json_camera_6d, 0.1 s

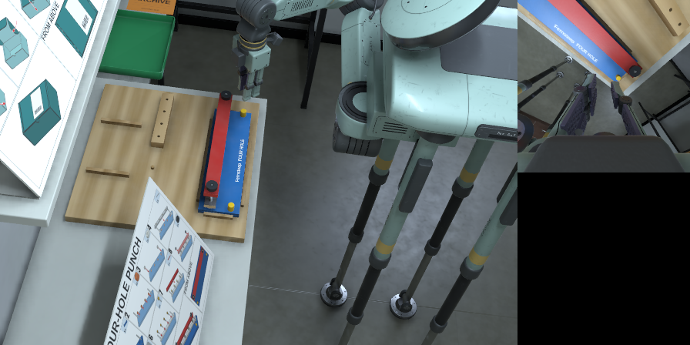R -29 -209 1838, -10 63 77, -58 -67 47, 24. Base. Camera 2311, 10 -63 -77
{"arm": {"position": [-0.029, -0.209, 1.838], "rotation": [-0.810, 0.402, -0.427, -0.579, -0.667, 0.470], "gripper": 0.024}, "base": [0.000, 0.000, 0.000]}

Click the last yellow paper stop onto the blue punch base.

{"done": true}
